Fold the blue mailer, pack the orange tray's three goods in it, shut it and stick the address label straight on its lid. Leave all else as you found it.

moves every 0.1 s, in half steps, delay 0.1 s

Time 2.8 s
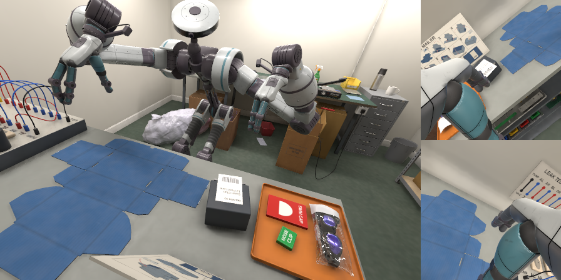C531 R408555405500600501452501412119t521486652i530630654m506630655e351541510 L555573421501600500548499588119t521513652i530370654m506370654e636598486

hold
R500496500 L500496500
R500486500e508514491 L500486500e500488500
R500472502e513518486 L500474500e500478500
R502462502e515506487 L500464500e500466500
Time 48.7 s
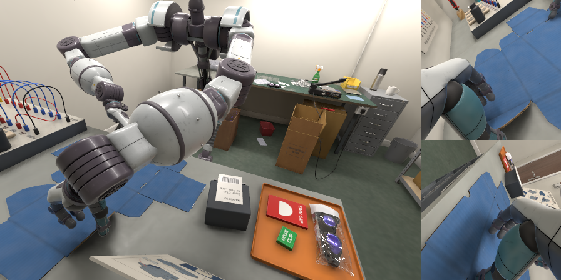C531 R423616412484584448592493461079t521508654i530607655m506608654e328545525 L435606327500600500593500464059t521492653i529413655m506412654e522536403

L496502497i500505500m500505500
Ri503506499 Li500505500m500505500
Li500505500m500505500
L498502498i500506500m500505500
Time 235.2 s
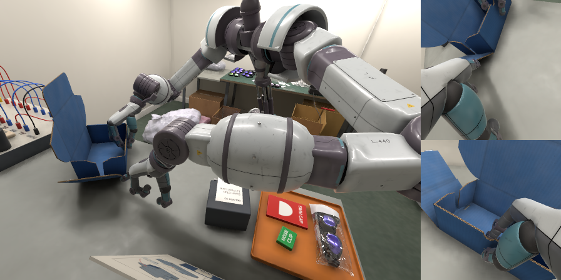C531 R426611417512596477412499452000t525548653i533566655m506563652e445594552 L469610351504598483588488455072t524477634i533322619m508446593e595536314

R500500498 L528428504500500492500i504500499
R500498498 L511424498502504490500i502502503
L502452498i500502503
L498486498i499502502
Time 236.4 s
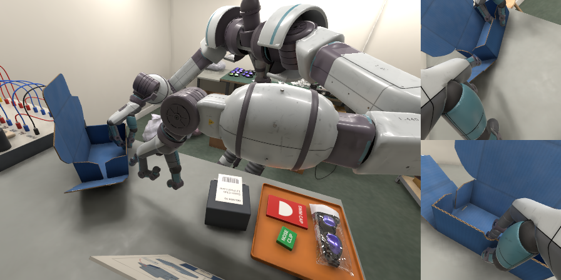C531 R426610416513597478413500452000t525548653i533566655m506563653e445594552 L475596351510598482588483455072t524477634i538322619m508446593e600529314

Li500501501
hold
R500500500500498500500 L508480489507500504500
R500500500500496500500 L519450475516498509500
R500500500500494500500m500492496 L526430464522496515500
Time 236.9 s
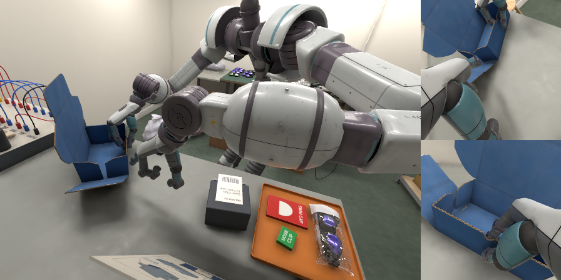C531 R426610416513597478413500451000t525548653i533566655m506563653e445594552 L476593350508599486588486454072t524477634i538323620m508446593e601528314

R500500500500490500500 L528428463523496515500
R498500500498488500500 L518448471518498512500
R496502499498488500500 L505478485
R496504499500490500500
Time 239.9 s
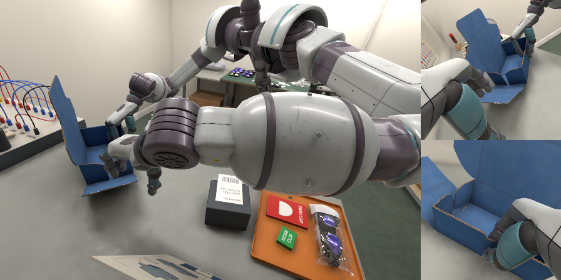C531 R426610416515597480419500441000t523548653i528566654m507564653e443591554 L462583342489598518587518454081t521491653i530389655m506389655e602527314

Lt500491500i500510500m500511500
Lt500491500i500510500m500511500
Lt500492500i500511500m500511500
Lt500492500i500511500m500511500
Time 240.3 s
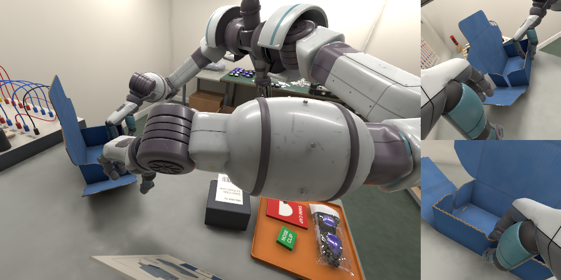C531 R426610416515597479419500441000t523548653i528566654m507564653e443591554 L461583342488597519587520454053t521478653i529403655m506405655e601529314

Lt500491500i500511500m500511500
Lt500492500i500506500m500505500
Rt503529488m500490494 Lt500497500i500506500m500505500
Lt500497500
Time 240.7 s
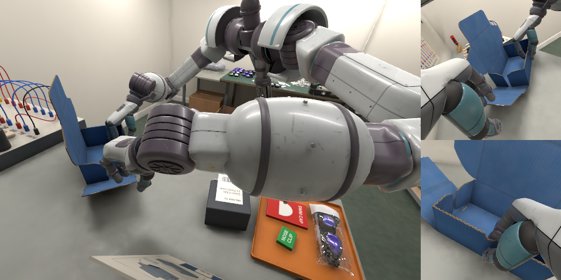C531 R426610416515597479419500441000t523548653i528566654m507564653e443591554 L461583342488597519587520454035t521469653i529413655m506414655e601529314

L500508498t500498499i500504499m500503499
L507534495502498502500t500500499i500501500m500501500
L512558492503498505500t500499500
L512566490503500507500
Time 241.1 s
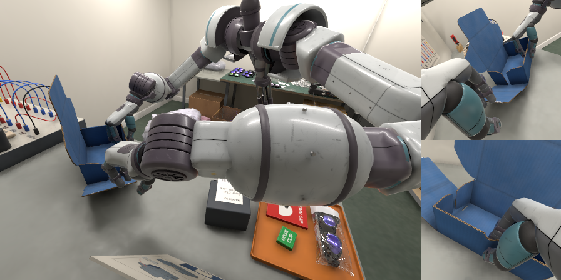C531 R426610416515597479419500441000t523548653i528566654m505564653e443591554 L462590341487597521587521455031t521468653i529417655m506417655e602530315

L507562493501500506500
L502556500501500504500e500512502
L494542507
L484512517500504502500
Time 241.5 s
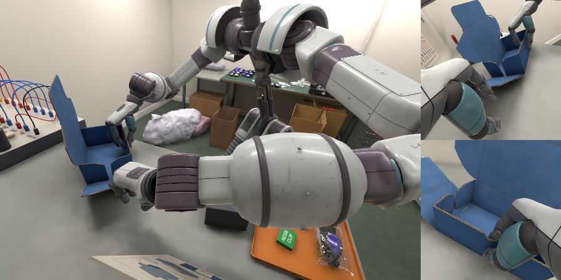C531 R426610416515597479419500441000t523548653i528566654m505564653e443591554 L462601341483596522586525455030t521467653i529416655m506417655e603533315

L478486528502506502500
L475472532501508504500
L475470534501510506500
L474470536501512506500
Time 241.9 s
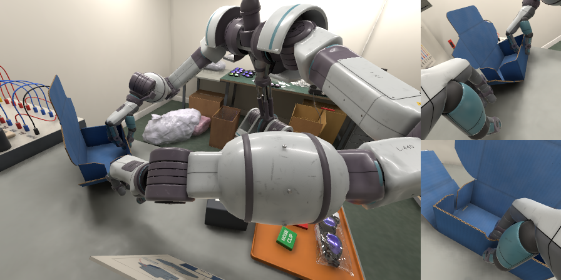C531 R426610416515597479419500441000t522548653i528566654m505564653e443591554 L457597348482595524582528450030t521467653i529417655m506417655e598536315

L472468535503512507500
L472466537502510509500i501500499
L472466537502510509500
L472466535502512509500e470508498
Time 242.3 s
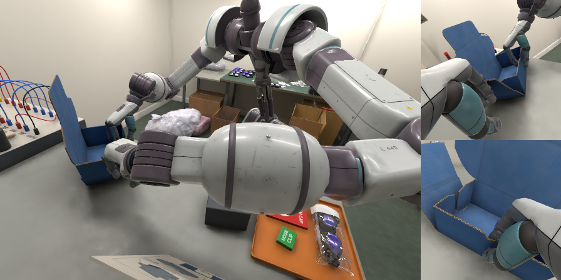C531 R426610416515597479419500441000t522548653i528566654m505564653e443591554 L452591354479594526577532445030t521467653i530417654m506417655e594538315

L476470530503510507500i500500501e474502497
L486484518501506504500e486502499
hold
hold
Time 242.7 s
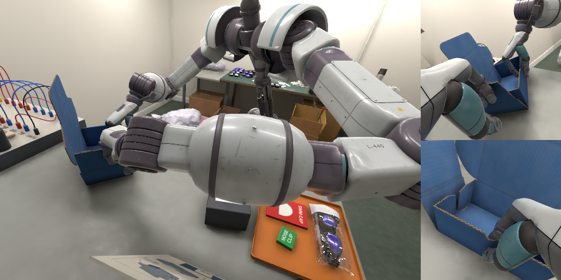C531 R425610416515597479419500441000t522548653i528566654m505564653e443591554 L448586360477593528572536441030t521467653i530417655m506417655e589539314

hold
hold
L483496513505512507500
L466494528507522514500t500503500i500496500m500497500
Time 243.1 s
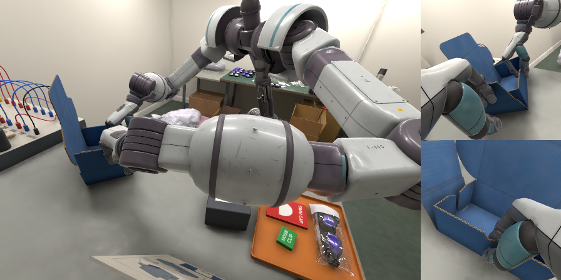C531 R426610416515597479419500441000t523548653i528566654m505564653e443591554 L447585361475592530569539439030t521467653i530417655m506417655e588541315

L456498536509526516500t500507500i500491500m500493500
L456502538511526517500t500510500i500490500m500488500
L457504540511524517500m500489500
L459506541509522514500t500504500m500491500e439546518
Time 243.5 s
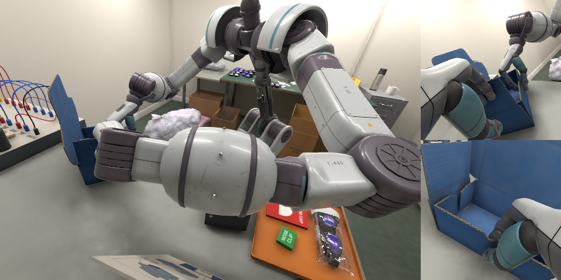C531 R425610416515597479419500441000t523548653i528566654m505564653e443591554 L439585368472587541553550432046t521475653i530408655m506408655e579549317

L463512539510518510500e445538517
L467518534509514508500
L471524531507510507500m500500499
L474526527505506505500m500503500
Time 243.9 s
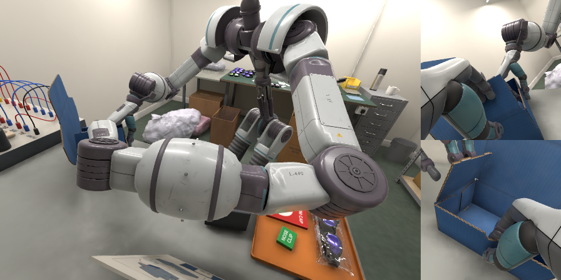C531 R425610416515597479419500441000t523548653i527566654m505563653e443591554 L431587376471581550540558430052t521477653i530408655m506402655e567558321

L479530524505502503500m500504500
L484530519i499499500
L491522513m500502500
Li499499499
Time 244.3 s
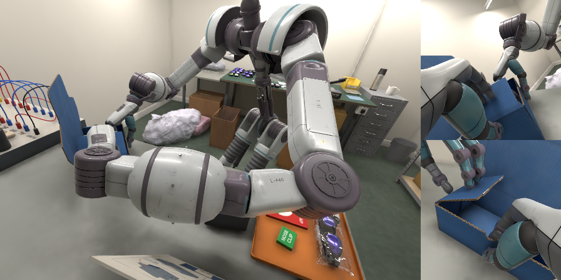C531 R425610416515597479419500441000t523548653i527566654m505563653e443591554 L427593381470579554538562431050t521477653i530407655m506406654e561565325

Rt502528488m501491495
hold
L500500500500500500500
L500502500
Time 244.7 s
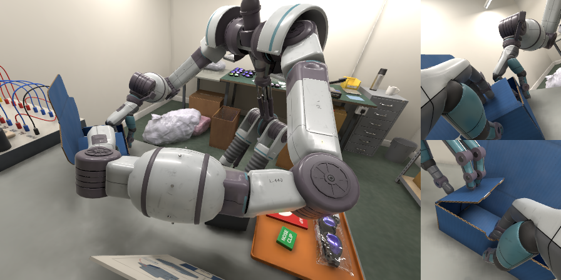C531 R426610416515597479419500441000t522548653i527566654m505563653e443591554 L427593381470579554538562431050t521477653i529406654m506406654e561566325

L498506502500502500500i501500501
L496510501
L494512501500502500500
L496512501500504500500i500501500m500501500
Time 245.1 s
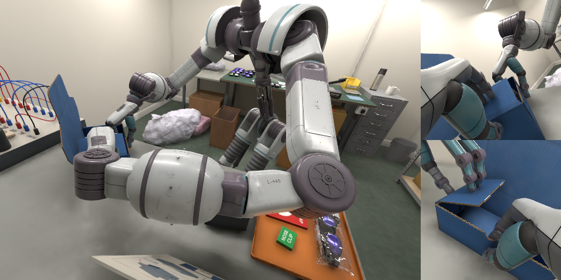C531 R426610416515597479419500441000t522548653i527566654m505563653e443591554 L426594381470578555536562431051t521477653i530406655m506406654e560567326

L496514501e489502502
L494514499500502500500e491500502
L494512499500502500500e489502502
L494510501496502497500
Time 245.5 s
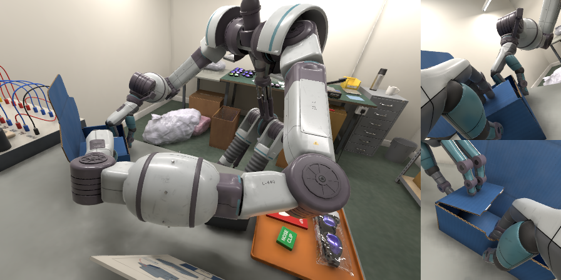C531 R426610416515597479419500441000t522548653i527566654m505563653e443591554 L426596381471578556535563430050t521477653i530407655m506406654e558567326

R500500500500500500500 L493510503491502494500
L491506502487500493500m500502501
L491508504483500492500
L489508504480500490500
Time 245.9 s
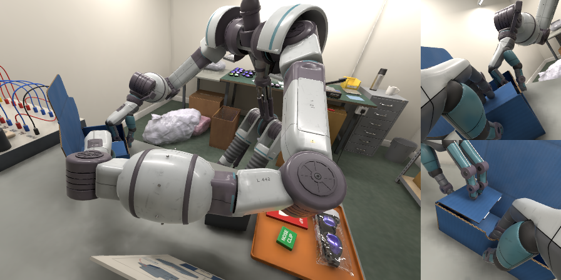C531 R426610416515597479419500441000t522548653i527566654m505563653e443591554 L424598382474583550536556426050t521477653i530407655m506407655e556566326

L489506506478500489500m500501500
L491506506478500489500
L493508507478500489500
L495508505478500489500m500500499e476464489
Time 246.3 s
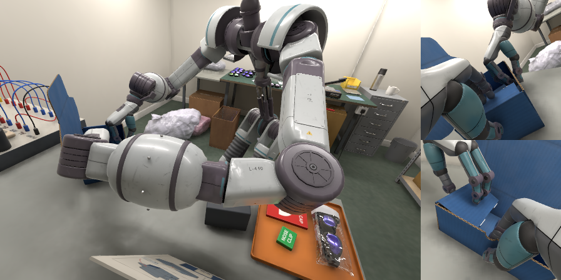C531 R426610416515597479419500441000t522548653i527566654m505563653e443591554 L422601382482592535540539417050t521477653i530407655m506408655e550559323

L495508505478500489500
L495508505480500490500
L495512505480500488500
L495512505480500490500
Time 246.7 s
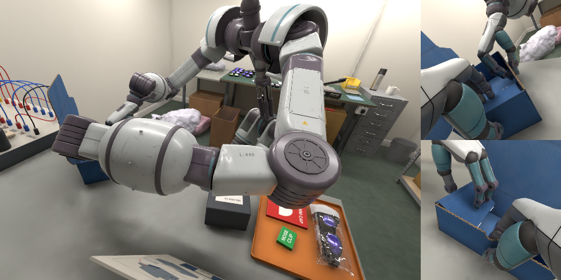C531 R426610416515597479419500441000t522548653i527566654m505563653e443591554 L422603383488597522542525413050t521477653i530407655m506407654e546554322

L495510503482500490500
L497512504484500491500
R500500500 L497512504483500492500m499500501
L497512505481500492500
